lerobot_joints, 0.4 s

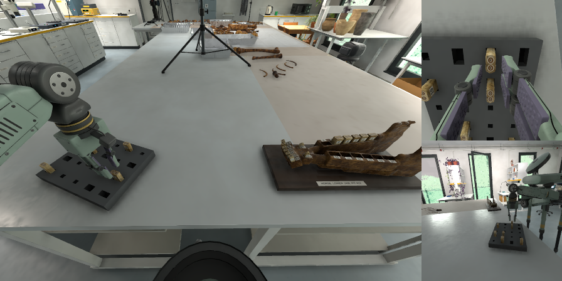R joints -104 105 68 112 67 103 97, 518 292 90, 0 0 -100, -93 36 0, 26. Torso joints 616. Base. Head -1 43. Camera 239 -1 450, 73 -1 -68, -1 -100 0
{"j1.pos": -104.3, "j2.pos": 105.1, "j3.pos": 68.5, "j4.pos": 112.5, "j5.pos": 67.4, "j6.pos": 103.2, "j7.pos": 97.2, "grip.pos": 22, "t1.pos": 616.4, "forward.pos": 0.0, "left.pos": 0.0, "turn_left.pos": 0.0, "pan.pos": -0.5, "tilt.pos": 43.0}

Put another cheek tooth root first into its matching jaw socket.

{"j1.pos": -105.0, "j2.pos": 106.2, "j3.pos": 70.8, "j4.pos": 113.4, "j5.pos": 67.4, "j6.pos": 100.3, "j7.pos": 97.6, "grip.pos": 22, "t1.pos": 616.8, "forward.pos": 0.0, "left.pos": 0.0, "turn_left.pos": 0.0, "pan.pos": -0.5, "tilt.pos": 43.0}
